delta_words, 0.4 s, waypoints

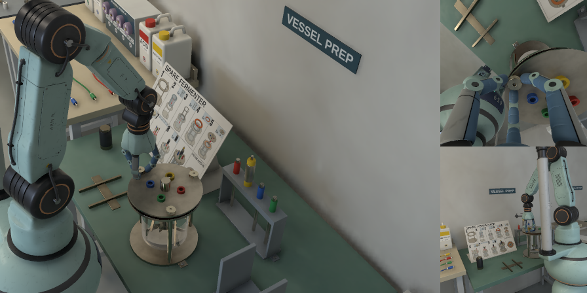R -145 1022 1082, 0 100 0, 81 0 -59, 26, tips 0 -20 147, 19 11 147, -19 11 146. Base. Camera 2036, 5 65 76, 100 -8 0

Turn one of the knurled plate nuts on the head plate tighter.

R right 0 close 6t500503500i498499500m504498500 B500500500
